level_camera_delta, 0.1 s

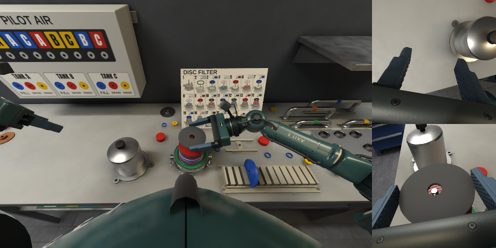R 25 385 304, -94 35 0, 0 -1 100, 97. L -398 289 270, 17 91 38, 91 0 -42, 61. Base. Head 0 47. Camera 560, 0 73 68, 100 0 0

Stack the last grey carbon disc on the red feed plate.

R500526499500500500490 B500500500
